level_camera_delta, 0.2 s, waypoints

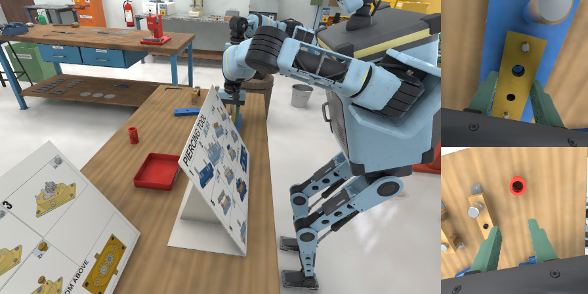R 92 368 1275, -1 100 0, 99 1 -12, 37. L 64 481 939, 0 100 0, -99 0 11, 44. Base. Camera 1380, 3 56 83, 100 -5 0

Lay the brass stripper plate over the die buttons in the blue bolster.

R500500500 L500502499500500500490 B500500500
